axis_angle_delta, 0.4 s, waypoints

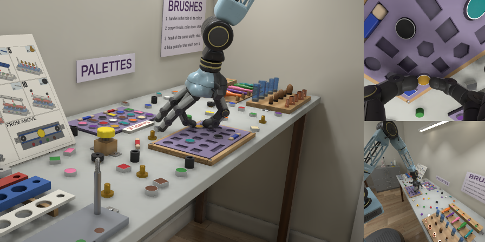R 658 24 16, 12 -11 -99, 89 45 6, 18, tips 0 -23 157, 30 116 164, 0 19 160, -30 116 164. Camera 489 1177 375, 18 -94 -29, -98 -21 6

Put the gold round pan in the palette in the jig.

position: 0.0 0.0 0.3; gripper: 2.0; thumb: 0.0 -0.1 0.0; index: 0.0 0.0 0.0; middle: 0.0 0.1 0.0; ring: 0.0 0.0 0.0
